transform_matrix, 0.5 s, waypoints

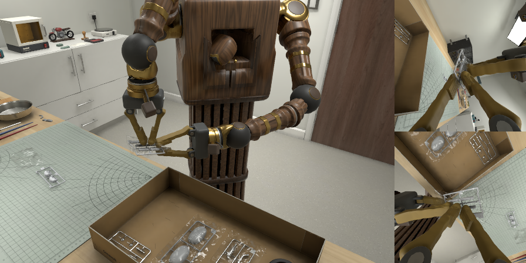R 452 -292 187, 0 -1 -100, -13 -99 1, 1. L 447 -262 157, 12 -99 1, 0 1 100, 6. Camera 1052 -271 538, -86 15 -49, 17 99 0
right matrix: 0.991 -0.134 0.003 0.452 -0.134 -0.991 -0.008 -0.292 0.004 0.008 -1.000 0.187; gripper: 0.001
left matrix: 0.993 -0.004 0.118 0.447 0.118 0.008 -0.993 -0.262 0.003 1.000 0.008 0.157; gripper: 0.006

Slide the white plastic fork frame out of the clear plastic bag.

right matrix: 0.991 -0.132 0.000 0.451 -0.132 -0.991 -0.003 -0.290 0.000 0.003 -1.000 0.187; gripper: 0.002
left matrix: 0.993 -0.003 0.122 0.447 0.122 0.001 -0.993 -0.263 0.003 1.000 0.001 0.154; gripper: 0.015
